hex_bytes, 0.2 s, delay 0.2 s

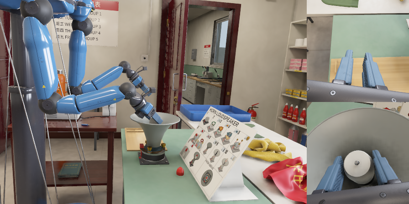R 26 292 1110, 58 67 47, 62 1 -78, 54. L -15 217 1477, 71 70 6, -2 11 -99, 22. Base. Camera 493, 1 18 98, 100 -5 0

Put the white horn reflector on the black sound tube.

7FD80180380B7FF7F78FA800800800800800800C52800800800
